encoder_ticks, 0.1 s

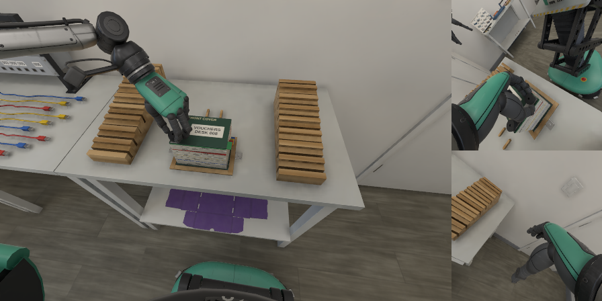R joints 117 105 -85 126 -93 76 -159, 404 -404 258, 1 1 -100, 100 0 1, 96, tips 15 -12 123, 21 106 124, 4 106 125, -13 107 122, -28 104 102. L joints 117 59 -116 102 134 -73 -84, 429 191 126, -1 1 -100, 41 91 1, 27, tips 15 -26 124, 24 -68 125, 6 -68 126, -10 -41 64, -22 -40 57. Torso joints 224. Base. Head 8 45. Camera 143 11 465, 59 10 -80, 14 -99 -2
3378,3246,1085,3481,990,2914,244,96,15,-12,123,21,106,124,4,106,125,-13,107,122,-28,104,102,3378,2724,733,3204,3576,1221,1090,27,15,-26,124,24,-68,125,6,-68,126,-10,-41,64,-22,-40,57,224,0,0,2048,2138,2560

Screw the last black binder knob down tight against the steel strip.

3377,3246,1084,3482,988,2912,244,96,15,-12,123,21,106,124,4,106,125,-13,107,122,-28,104,102,3416,2834,708,3331,3467,1392,1394,27,15,-26,124,24,-68,125,6,-68,125,-10,-41,66,-21,-40,58,224,0,0,2048,2139,2559
